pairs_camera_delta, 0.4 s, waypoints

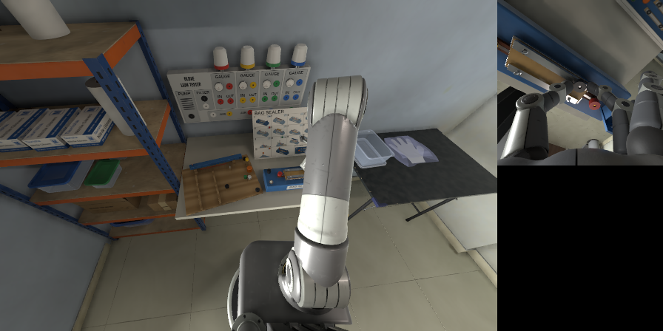R 332 1 932, 0 61 79, 79 -48 38, 23, tips 0 -25 175, 30 111 168, 0 22 178, -30 111 168. Base. Camera 1683, 0 -61 -79

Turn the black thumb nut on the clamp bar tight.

position x=+0 y=+0 z=+0 rotation rx=+0.0 ry=-10.2 rz=-13.2 grip=+6 thumb thumb_x=+0 thumb_y=-4 thumb_z=+0 index index_x=+0 index_y=+9 index_z=-7 middle middle_x=+0 middle_y=+3 middle_z=-1 ring ring_x=+0 ring_y=+9 ring_z=-7 | base forward=+0 left=+0 turn_left=+0.0
